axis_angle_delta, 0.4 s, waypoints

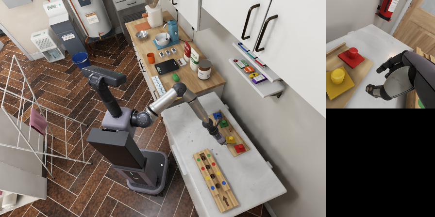R 104 -673 91, 20 -37 -91, -84 -54 4, 18, tips 13 18 104, 13 60 105, 6 36 62, -8 34 55. Base. Camera -449 -487 1267, 54 20 -82, 18 -98 -12

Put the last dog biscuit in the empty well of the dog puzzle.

position: 11.2 -3.1 -1.7; rotation: 0.04 0.01 1.00 1.8; gripper: 1.8; thumb: 0.0 0.1 0.0; index: 0.0 0.0 0.0; middle: 0.0 0.0 0.0; ring: 0.0 0.0 0.0
base: 0.0 0.0 0.0
